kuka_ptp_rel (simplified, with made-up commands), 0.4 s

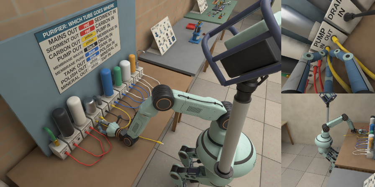R joints -33 55 94 37 -69 162, 637 283 842, 99 -3 -12, -12 0 -99, 3, tips 0 -9 146, 7 7 145, -6 7 146. Torso joints 204. Base. Camera 49 754 1766, 37 -63 -68, -86 -51 0

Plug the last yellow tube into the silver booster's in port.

PTP_REL {A1 -0.16, A2 -0.05, A3 0.33, A4 0.09, A5 -0.27, A6 0.11}
GRIP(7.0)
SET_thumb({thumb_x 0.0, thumb_y 4.3, thumb_z -1.9})
SET_index({index_x -0.1, index_y -8.3, index_z -2.1})
SET_middle({middle_x 3.3, middle_y -11.6, middle_z -5.3})
